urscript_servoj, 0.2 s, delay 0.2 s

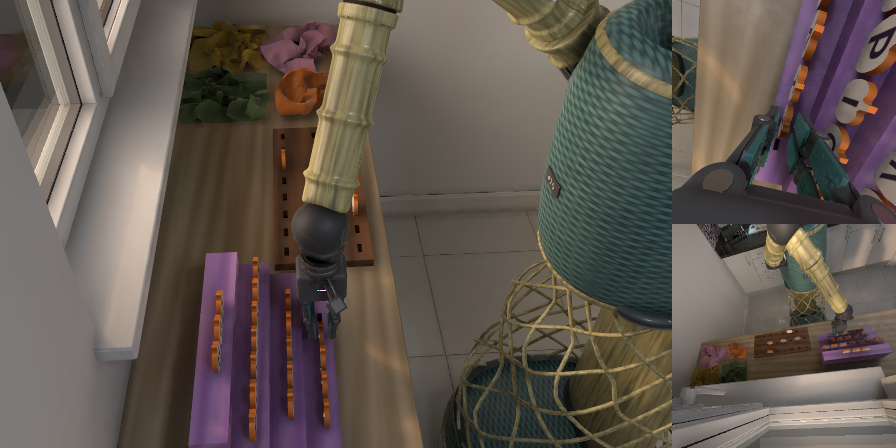R joints 133 -10 34 107 -35 -33 153, 616 129 75, 0 -1 -100, 100 -3 0, 21. Torso joints 664. Camera 669 877 1026, -7 -72 -69, -100 9 1
servoj([2.3189, -0.1788, 0.5927, 1.8718, -0.6177, -0.5713, 2.6790])
rq_move(206)
set_torso([0.664])

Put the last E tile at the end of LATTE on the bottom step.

servoj([2.3869, -0.0561, 0.5595, 1.9735, -0.6540, -0.5800, 2.6316])
rq_move(186)
set_torso([0.663])
